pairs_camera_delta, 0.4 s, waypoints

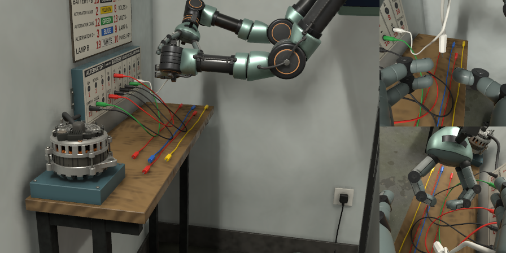R -28 -229 1521, -19 79 -58, -92 -34 -17, 126, tips 0 -75 145, 12 74 146, -12 73 147. L -47 -173 1537, 1 6 100, 100 3 -1, 22, tips 0 20 129, 12 -19 131, -12 -19 130. Base. Camera 501, 1 -95 -30

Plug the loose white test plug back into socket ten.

R: position x=+0 y=+0 z=+0 rotation rx=+0.1 ry=-0.4 rz=+0.0 thumb thumb_x=+0 thumb_y=+0 thumb_z=+0 index index_x=+0 index_y=-1 index_z=+0 middle middle_x=+0 middle_y=+0 middle_z=+0 | L: position x=-1 y=+0 z=+0 rotation rx=-0.1 ry=+0.0 rz=+0.3 grip=+1 thumb thumb_x=+0 thumb_y=+0 thumb_z=+0 index index_x=+0 index_y=+0 index_z=+0 middle middle_x=+0 middle_y=+0 middle_z=+0
